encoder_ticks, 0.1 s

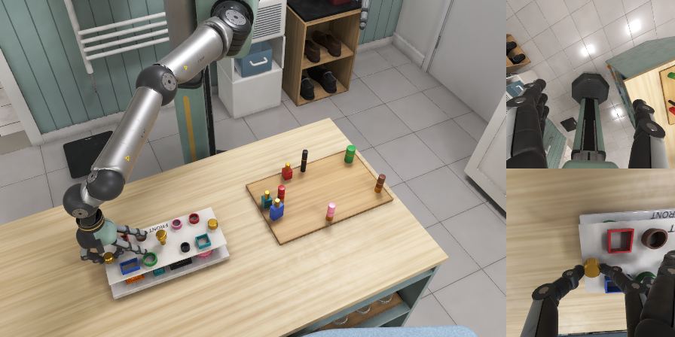R joints 65 117 -124 32 -63 53 -15, -171 -848 89, 1 0 -100, 87 49 1, 20, tips 0 -18 146, 23 104 128, 0 20 149, -23 89 140. L joints 143 10 -119 97 -67 50 -96, 484 29 315, 0 0 -100, 0 -100 0, 126, tips 0 76 145, 23 -74 147, 0 -74 147, -23 -74 147. Torso joints 724. Base. Camera 257 -1425 1122, -6 66 -75, 100 10 0
2785,3382,642,2412,1327,2652,1881,20,0,-18,146,23,104,128,0,20,149,-23,89,140,3674,2164,699,3149,1288,2612,950,126,0,76,145,23,-74,147,0,-74,147,-23,-74,147,724,0,0,2048

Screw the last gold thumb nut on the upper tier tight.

2818,3353,605,2349,1285,2673,2130,6,0,-10,143,23,105,127,0,15,147,-23,90,140,3674,2164,699,3148,1288,2612,949,126,0,76,145,23,-74,147,0,-74,147,-23,-74,147,724,0,0,2048
